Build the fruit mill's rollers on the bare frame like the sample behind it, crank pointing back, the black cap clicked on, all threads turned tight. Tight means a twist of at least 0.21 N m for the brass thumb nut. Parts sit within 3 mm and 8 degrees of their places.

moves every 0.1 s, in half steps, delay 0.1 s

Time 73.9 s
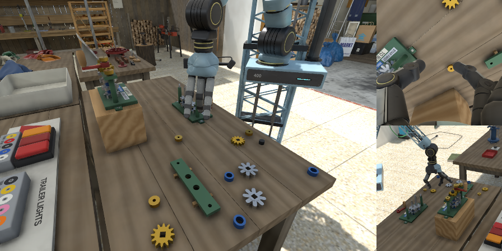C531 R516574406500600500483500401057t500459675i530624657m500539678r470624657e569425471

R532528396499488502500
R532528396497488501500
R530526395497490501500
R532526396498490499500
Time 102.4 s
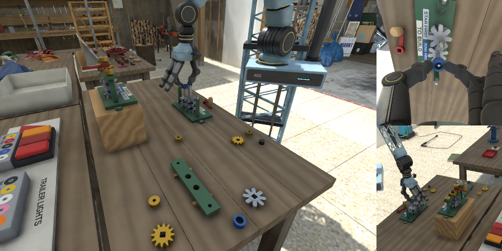C531 R498575465496600498415495447021t500475675i530607671m500520677r470605672e574419487

R500540500
R500536500
R502528501
R500522500
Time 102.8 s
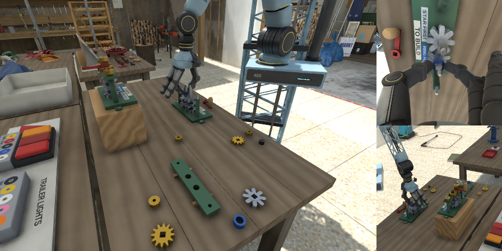C531 R498583465496600498415495447021t500475675i530607671m500520677r470605672e568421484

R500512500
hold
Rt500512496m500479491
hold
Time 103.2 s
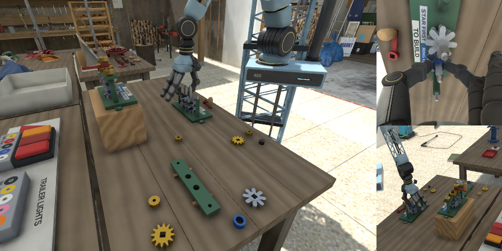C531 R498586465496600498416495447021t500475675i530607671m500520677r470605672e566423482

Rt500509498i500501499m500484494r500502499
Rt500503499i500501500m500495498r500501500
R500502500t500500499i500501500m500501500
Rt500500499
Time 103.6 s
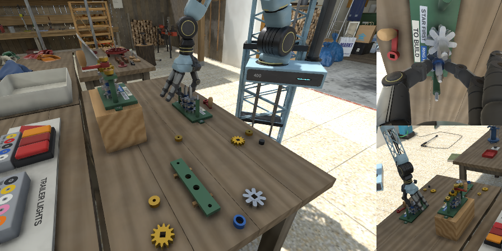C531 R498586465496600498416495447022t500475676i530605672m500520677r470606672e566422483

R500496500t500499500
R500474500t500499500m500501500
R502452496t500497500i500502499m500503500r500502499
R508428482500496500500t500492500i500508495m500509500r500508495
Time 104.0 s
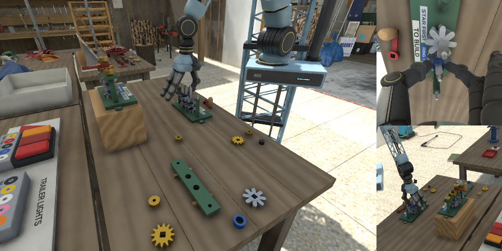C531 R498584465496600498415495447026t500473675i530606672m500522677r470605672e567422483

R513418462500490500500t500489501i500512492m500511501r500512491
R522432436502482501500t500488501i500511492m500513501r500509493
R531462413503478499500t500489501i500510491m500511501r500513489
R535492397503474499500t500493500i500508493m500508500r500513489
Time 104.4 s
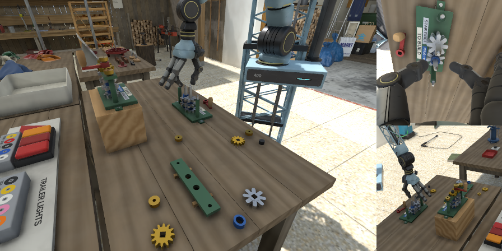C531 R500569458495600497419494441046t500464676i530616665m500533678r470611668e579417488

R538510392501474498500i500506495
R539518395501474498500m500502500r500508494
R537518394501474498500r500507494
R537518394501472498500r500505496
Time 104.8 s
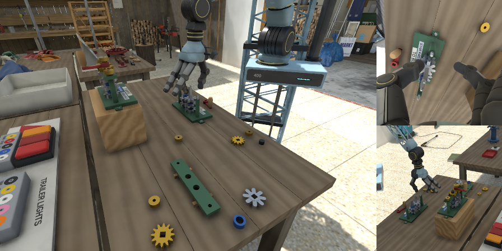C531 R508570437496600499431496427060t500457676i530625657m500541678r470619662e580418481

R538518396500474500500r500503497
R538520396500474500500
R536520396500474500500r500502498
R537518394499472497500
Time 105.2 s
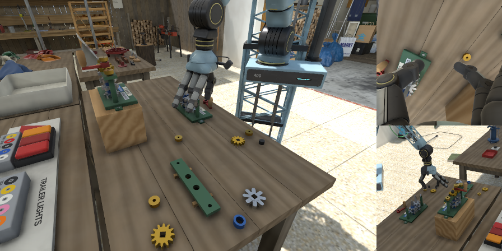C531 R516574415497600499446498416061t500457676i530624657m500541678r470622659e578422470

R537518394499474497500
R536518396498474499500
R539518395500474500500
R538518396500474500500
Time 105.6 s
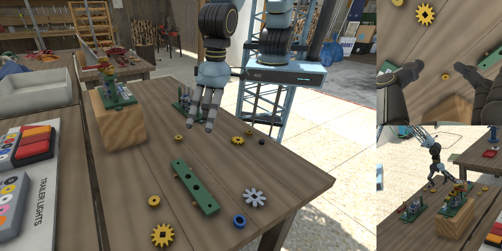C531 R524578393498600499464499407061t500457676i530624657m500541678r470623659e576427459

R537518394500474500500
R536518396498474499500
R538518396498474499500
R536518396498474499500
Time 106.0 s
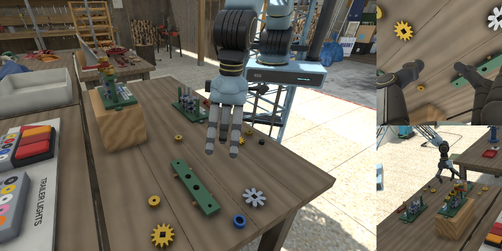C531 R532581371499600500482500402061t500457676i530624657m500541678r470623659e575434446

R537520394500474500500
R537520394500472500500
R538520396498474499500
R535526404498476499500
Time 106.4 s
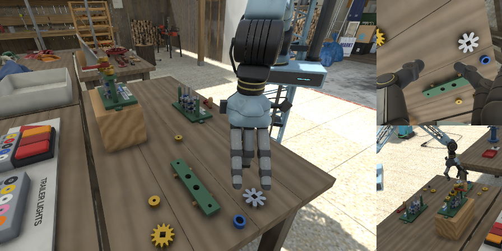C531 R540585350499600501501501400061t500457676i530624657m500541678r470623659e574444433

R530536415498478499500
R521544444498484499500
R511544472
R501528494
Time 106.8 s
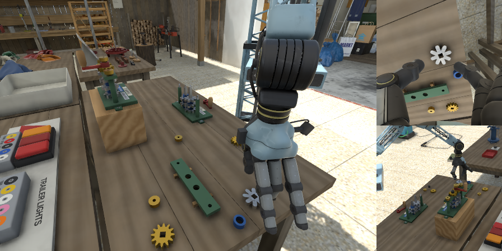C531 R546592332500600501516501401061t500457676i530624657m500541678r470623659e573455422

hold
R499500502500500500500
hold
hold
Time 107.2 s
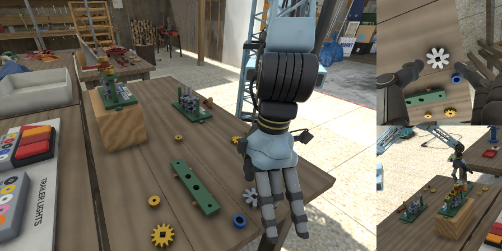C531 R546596332500600500517500401061t500457676i530624657m500541678r470623659e572457420

R501512503500498500500
R500524504500494500500
R500532504
R499528502
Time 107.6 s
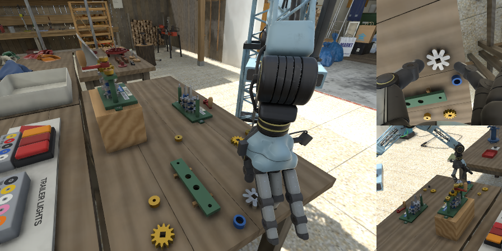C531 R547598332500600500519500402061t500457676i530624657m500541678r470623659e572458419

R502524501
R500520500
R500512500
hold
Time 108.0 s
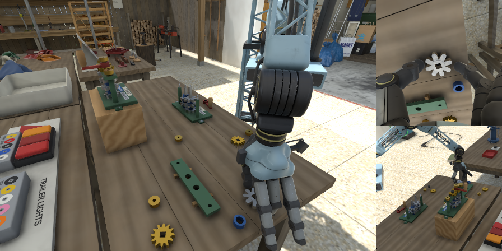C531 R547604332500600500520500402060t500457676i530624657m500541678r470623659e571460418

hold
Rt500504500m500497500r500502498
Rt500505500m500496500
hold
Rt500505500m500496501
Rt500505500m500496501
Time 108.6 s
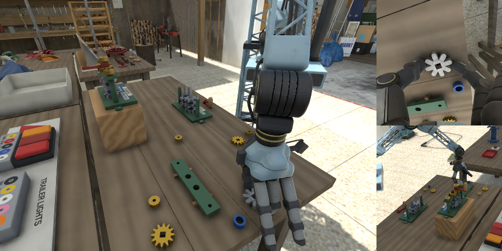C531 R547604332500600500520500402056t500460676i530624657m500539678r470622659e571460418

Rt500505500m500495500
Rt500505500m500495500
Rt500505500m500495500
Rt500505500m500495500
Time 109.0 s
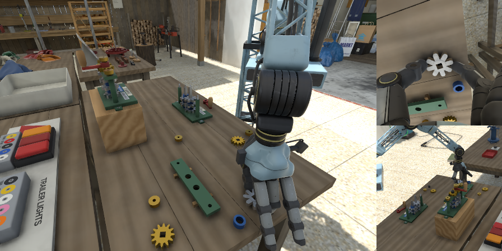C531 R547603332500600500520500402048t500464676i530624657m500535678r470622659e571460418

Rt500501500m500499500
Rt500506498i500499501m500491498r500501499
Rt500511497i500495504m500483496r500498502
Rt500515495i500491507m500477493r500494505
Rt500514496i500492506r500492506
R499492502t500515496i500492506m500478494r500492506
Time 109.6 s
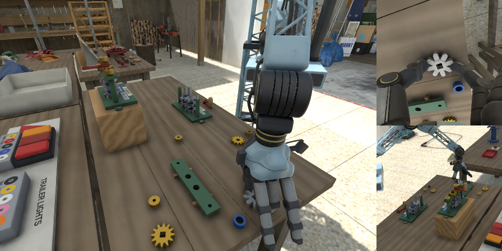C531 R547604332500600500520500402043t500466675i530618663m500533677r470617664e571460418

R499470502i500492505r500494504
R494448517500506500500i500492505r500498501
R484436545500514500500i500492505
R473444575500522500500i500492505r500503498
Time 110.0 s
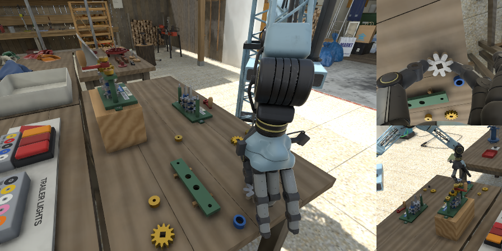C531 R546597334500600500517500401042t500467675i530608669m500533677r470605672e572457420

R464456594500526500500i500492505
R463466602500530500500i500492504r500504497
R465470603501530498500
R465470603501530498500
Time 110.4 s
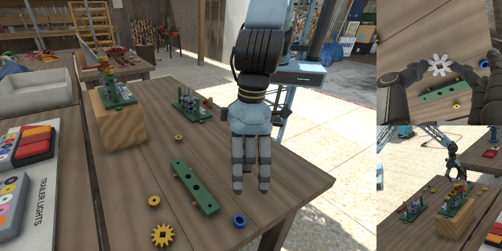C531 R539588353500600499498499400042t500467675i530598675m500533677r470604673e573444433

R463470602502530501500i500497501
R463470602502530501500
R463470602503530499500
R463470602501530498500
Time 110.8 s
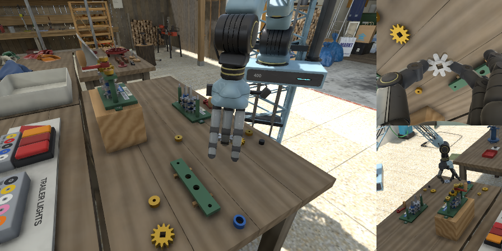C531 R531582374500600499477499403042t500467675i530595676m500533677r470602674e574435446

R462470604500530500500
R465470603502530501500
R463470602503532499500
R464470600503530499500
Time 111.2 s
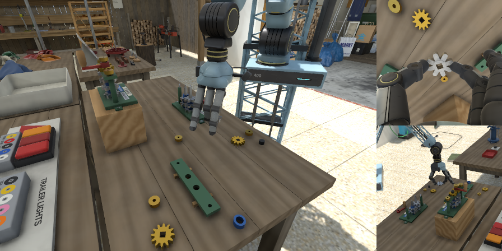C531 R523576396500600499456499410042t500467675i530595676m500533677r470602674e576427459

R463470602500530500500
R463470602502530501500
R463470602503530499500
R463470602503530499500
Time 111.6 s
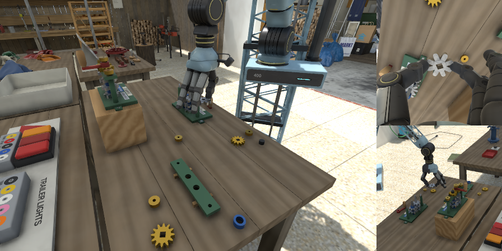C531 R515570417500600499437499422042t500467675i530595676m500533677r470602674e579422471

R463470602500530500500
R465470603500530500500
R463472602502530501500
R463472602503530499500
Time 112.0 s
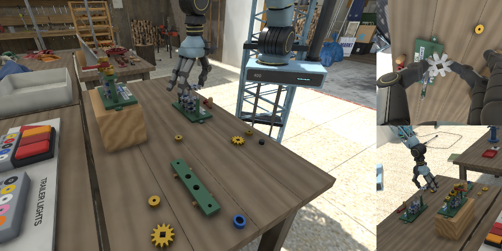C531 R508564438500600499422499438042t500467675i530595676m500533677r470602674e582418482

R464472600503530499500
R465486596502528501500
R469514589502526501500
R477538566502520501500
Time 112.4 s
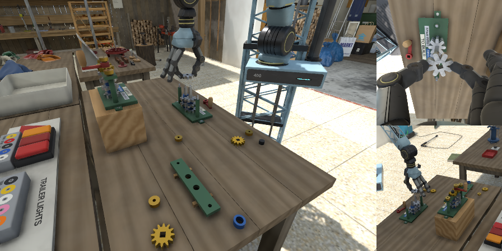C531 R500560458500600499411500455042t500467675i530595676m500533677r470602674e583416489

R486550535
R497540512
R500520500500500500500
hold
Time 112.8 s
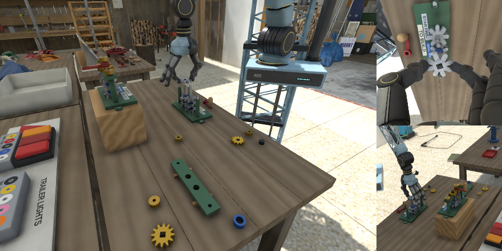C531 R498568465500600500408500461042t500467675i530595676m500533677r470602674e578418488

hold
hold
hold
R501504503
R503512503
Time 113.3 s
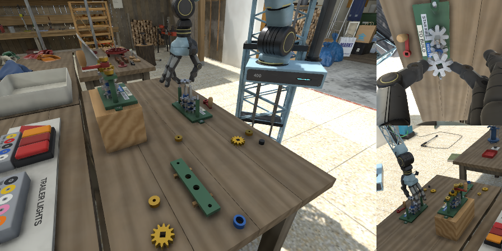C531 R498568465500600500408500462042t500467675i530595676m500533677r470602674e577418487

R503520503
R502526501
R502530501
R500532500
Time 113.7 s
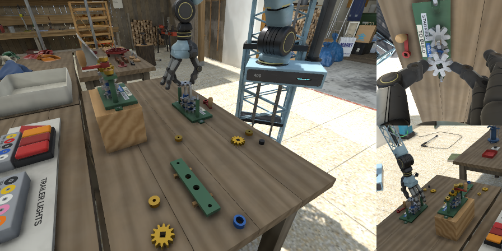C531 R498572466500600500408500462042t500467675i530595676m500533677r470602674e575419486

R500532500
R500534500
R502530501
R500524500
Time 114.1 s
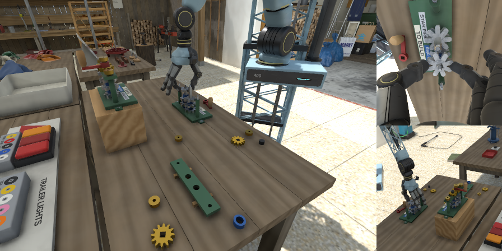C531 R498579466500600500408500462042t500467675i530595676m500533678r470602674e570421483

R502512501
hold
hold
R499500502
